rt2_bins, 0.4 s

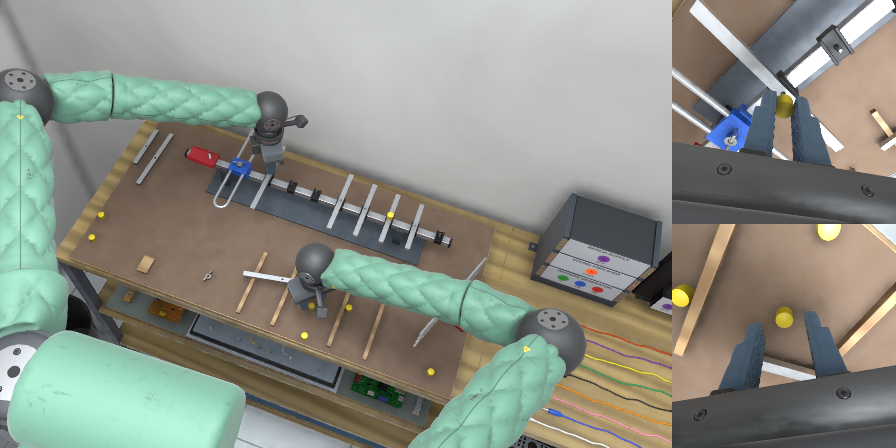R 597 73 51, 0 0 -100, -82 57 0, 36. L 816 334 157, 0 0 -100, -71 -71 0, 15. Camera 48 -202 1455, 47 20 -86, 50 -86 7

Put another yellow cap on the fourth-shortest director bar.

0 128 128 124 128 128 128 172 126 129 125 128 128 128 254
